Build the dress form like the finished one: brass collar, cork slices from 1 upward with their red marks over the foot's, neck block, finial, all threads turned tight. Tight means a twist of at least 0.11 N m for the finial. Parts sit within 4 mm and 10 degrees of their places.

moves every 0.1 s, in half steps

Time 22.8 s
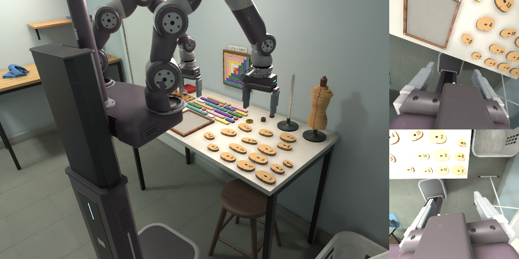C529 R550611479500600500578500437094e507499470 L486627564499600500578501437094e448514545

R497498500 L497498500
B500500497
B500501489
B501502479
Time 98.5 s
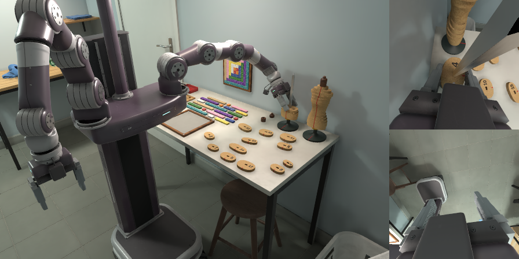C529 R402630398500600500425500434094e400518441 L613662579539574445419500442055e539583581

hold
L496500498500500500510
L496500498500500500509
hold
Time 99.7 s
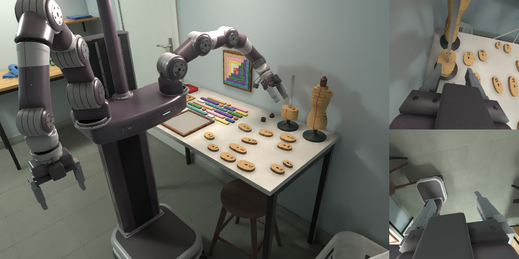C529 R402630398500600500425500434094e400518441 L602651584543570442422496437059e531566586

L409502437470476501500
L420508428474478503500
L422514421478480505500
L419518417481480508500
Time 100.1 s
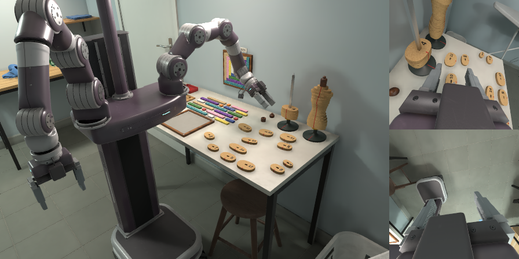C529 R402630398500600500425500434094e400518441 L584652570553557438434482427059e525558584

L416520413483480508500
Re500498500 L412526409486480511500e482498468
L409532408492482512500
L409534408499486511500
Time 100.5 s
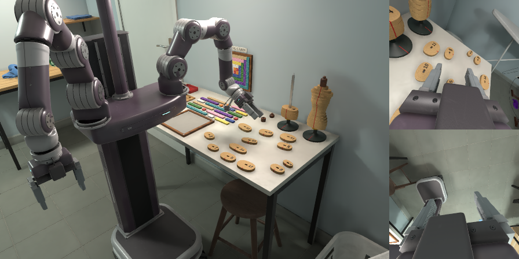C529 R402630398500600500425500434094e400518441 L564658549560555442449469419059e522557578

L409536411506494511500
L410538413515502509500
L409540411525512503500
L407540415532522498500
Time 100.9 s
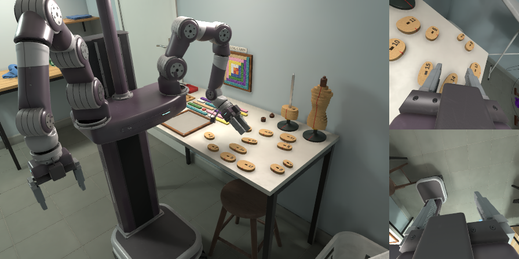C529 R402630398500600500425500434094e400518441 L546666530557564448451475416059e523560565

L414536427533530494500
L426530439529532492500
L446522458522526493500
L464516475515520496500
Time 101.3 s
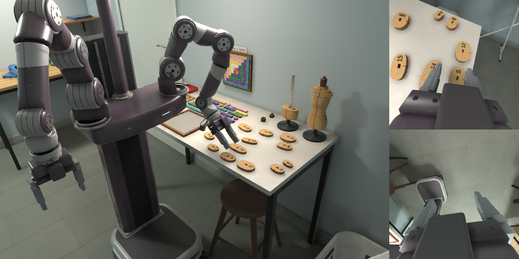C529 R402630398500600500425500434094e400518441 L530672516550572452434496425059e523565547

L478508485509514498500
L487504490506508501500
L493502495503504500500
L495502497502504499500
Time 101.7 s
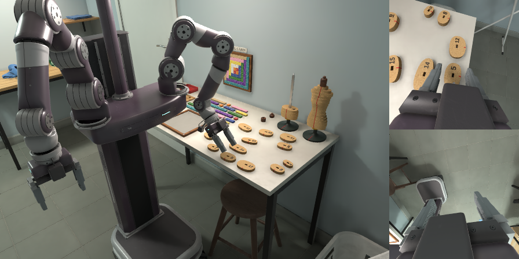C529 R402630398500600500425500434094e400518441 L527674514547574452428500430059e523566542

hold
L500498500500500500500
hold
hold
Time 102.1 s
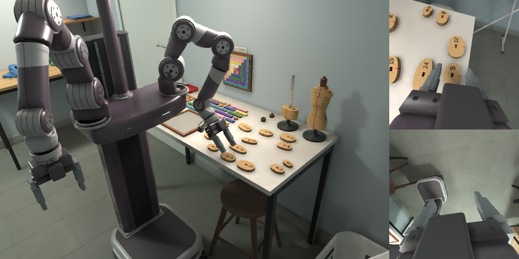C529 R402630398500600500425500434094e400518441 L527674513546574452428500431059e523566542

L498500501
hold
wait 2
L501500502
L502500503
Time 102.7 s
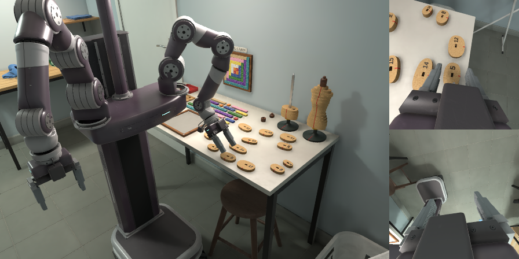C529 R402630398500600500425500434094e400518441 L527674513546574452428500431059e523566542

hold
hold
hold
L499508498
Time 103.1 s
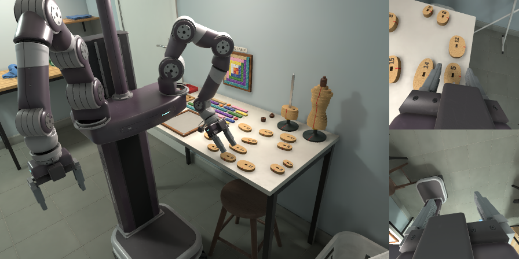C529 R402630398500600500425500434094e400518441 L527675514547574452428500431059e523566542

L499518498500502500500
L500522500
L500524500
L500524500
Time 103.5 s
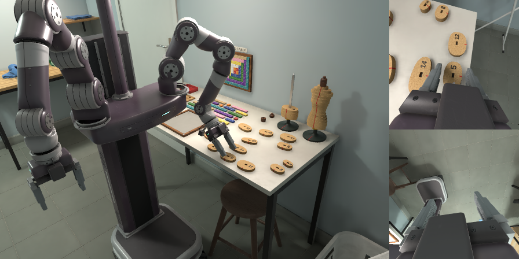C529 R402630398500600500425500434094e400518441 L527679513546574451427500431059e524571542

L500520500
L501516502
L498514501
L498512501
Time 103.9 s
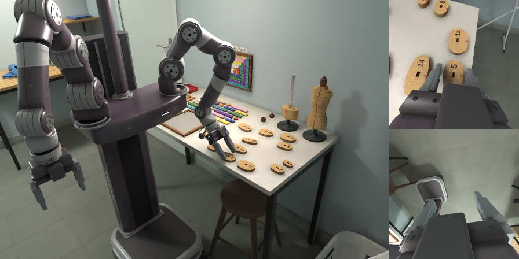C529 R402630398500600500425500434094e400518441 L527683513546574451427500431059e525575542

L498510501
L500508503
hold
L500502500
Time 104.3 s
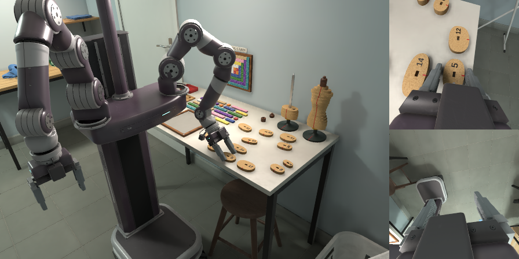C529 R402630398500600500425500434094e400518441 L527685513546574451427500431059e525577542

L500500500
L500498500500500500481
hold
hold
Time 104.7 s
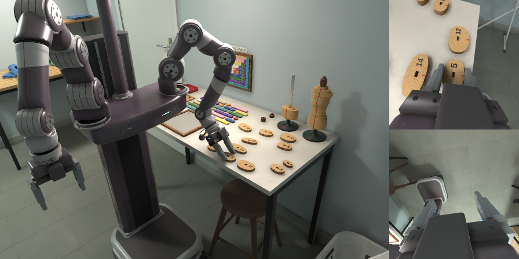C529 R402630398500600500425500434094e400518441 L527685513546574451427500431050e525577541

hold
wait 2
L498486501
L498472501
L498456501
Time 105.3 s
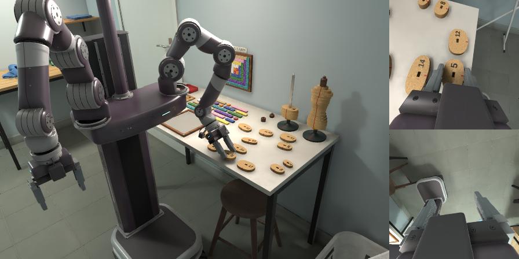C529 R402630398500600500425500434094e400518441 L527681513546575452427500431050e524574541

L504444502497500500500
L527430504490498503500
L553422509482496504500
L580420523477496503500
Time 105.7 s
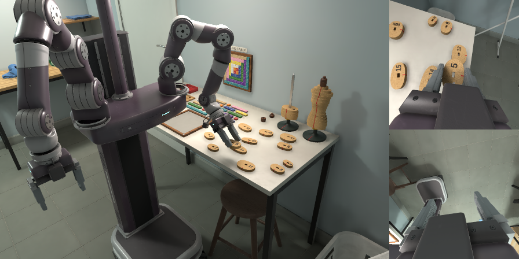C529 R402630398500600500425500434094e400518441 L535666515546571447429493430050e523560546

L594422538476496501500
L597420551477496500500
L590418556480496498500
L587416558482498494500
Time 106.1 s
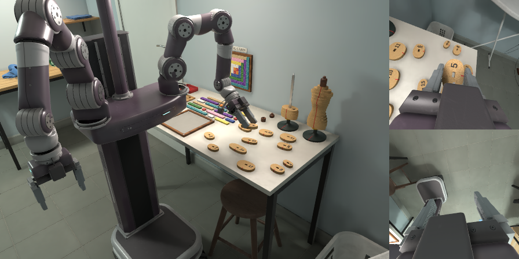C529 R402630398500600500425500434094e400518441 L555650525548562438431483430050e522546559

L587414558485500491500
L584414561488502489500
L584414564493506488500
L581418566497510487500
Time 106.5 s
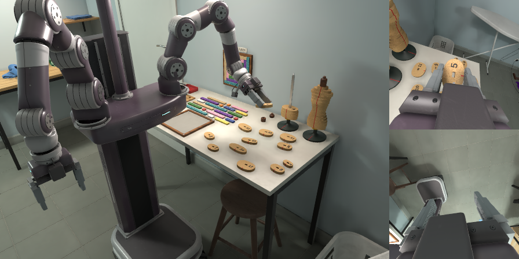C529 R402630398500600500425500434094e400518441 L572632539550554432427484433050e519537565

L580420569501510489500
L579422570507510492500
L577424572511512494500
L575432568515512496500
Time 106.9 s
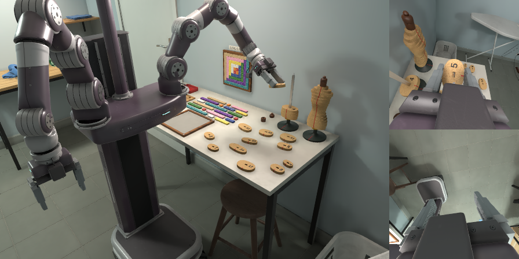C529 R402630398500600500425500434094e400518441 L589616554546556431421491440050e519534570

L573440567516510498500
L572448568518506501500
L568458566520504502500
L567466565521502504500
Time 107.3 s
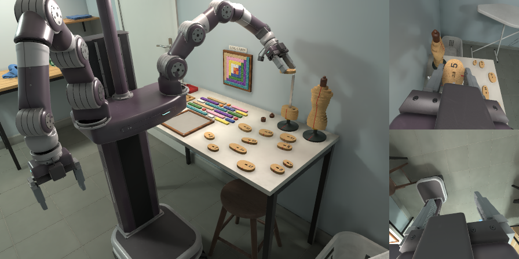C529 R402630398500600500425500434094e400518441 L604606569541566437417498444050e525538573

L561474561521498507500
L545486544515496506500
L527494524508496504500
L514496512506498501500
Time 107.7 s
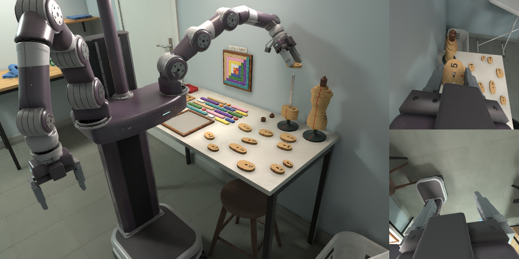C529 R402630398500600500425500434094e400518441 L612604578539574445419499442050e531547576

L505496506
L502498503
hold
L500498500
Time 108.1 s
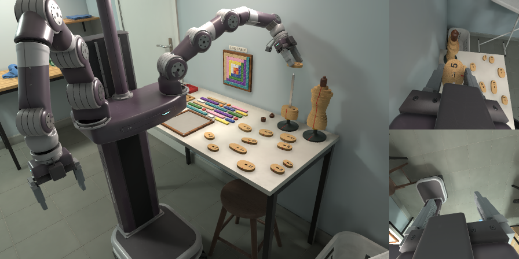C529 R402630398500600500425500434094e400518441 L613604579539574445419500442050e532549577

hold
L497496500501500502500
hold
L497498500500500500500
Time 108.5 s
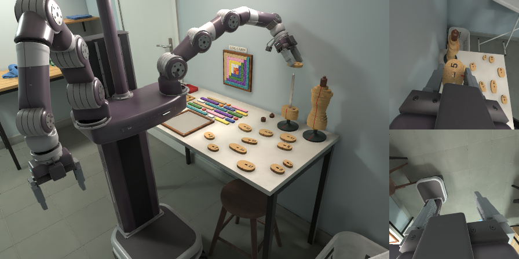C529 R402630398500600500425500434094e400518441 L613604579539575446419500442050e532549577

hold
hold
L497504500
L497510500
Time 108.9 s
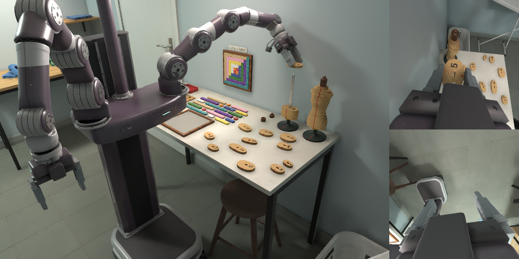C529 R402630398500600500425500434094e400518441 L613605579539574446419500442050e532549577

L497512500
L497512500
L497512500
L497512500
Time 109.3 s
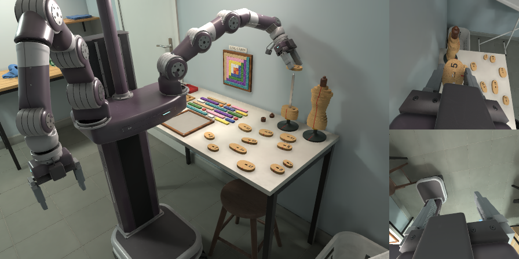C529 R402630398500600500425500434094e400518441 L613608579539574445419500442050e532550577

L498512501
L500512500
L499512498
L497512500
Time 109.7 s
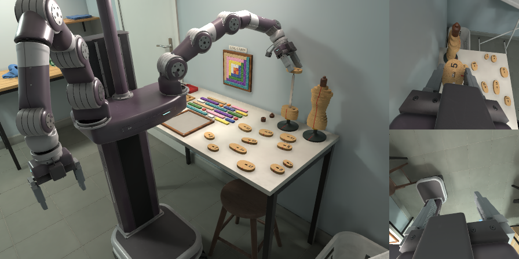C529 R402630398500600500425500434094e400518441 L614611579539574445419500442050e533551577

L497512500
L497512500
L497512500
L497514500
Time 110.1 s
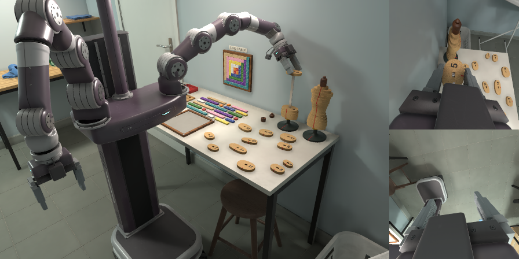C529 R402630398500600500425500434094e400518441 L613614579539574445419500442050e533552578

L497510500
L497508500
hold
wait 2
L499502498
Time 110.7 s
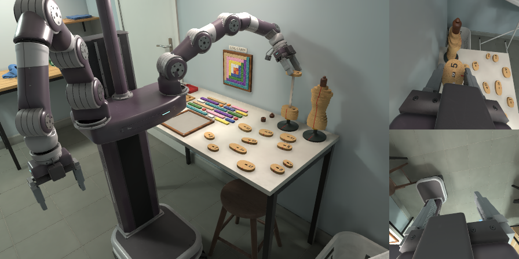C529 R402630398500600500425500434094e400518441 L613615579539574445419500442050e533553578

L499496498
L499492498
L497490500
L497490500
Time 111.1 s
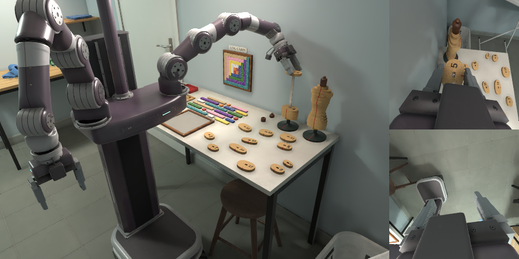C529 R402630398500600500425500434094e400518441 L614614579539574445419500442050e533552577

hold
hold
hold
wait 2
L496496498
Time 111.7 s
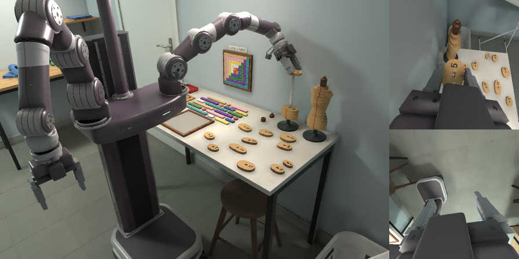C529 R402630398500600500425500434094e400518441 L613613579539574446419500442050e533552577

hold
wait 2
L497498500
L494500499
L494504499
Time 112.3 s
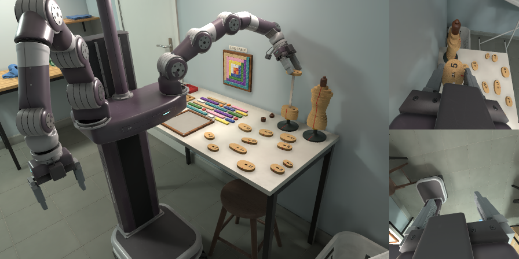C529 R402630398500600500425500434094e400518441 L613613579539574446419500442050e533551577

L497506500
L497508500
L497508500
hold
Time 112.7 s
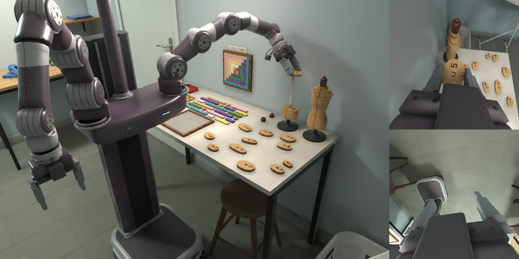C529 R402630398500600500425500434094e400518441 L613615579539574445419500442050e533552577

hold
hold
L497500500
L497494500
L499490498
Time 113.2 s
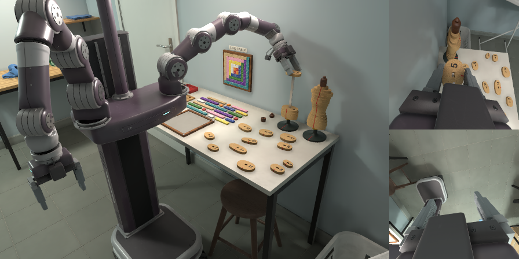C529 R402630398500600500425500434094e400518441 L613614579539574445419500442050e533552577

L499488498
hold
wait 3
L497498500
L497502500
